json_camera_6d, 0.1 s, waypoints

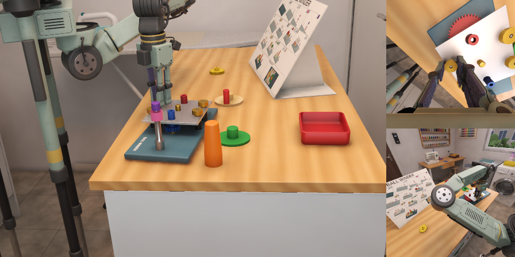R -91 -83 1207, 6 92 40, 70 24 -67, 26. Base. Camera 473, -6 -92 -40
{"arm": {"position": [-0.091, -0.083, 1.207], "rotation": [0.706, -0.322, 0.630, 0.705, 0.241, -0.667], "gripper": 0.026}, "base": [0.000, 0.000, 0.000]}

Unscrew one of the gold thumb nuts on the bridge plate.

{"arm": {"position": [-0.091, -0.083, 1.207], "rotation": [0.714, -0.317, 0.624, 0.698, 0.245, -0.673], "gripper": 0.036}, "base": [0.000, 0.000, 0.000]}
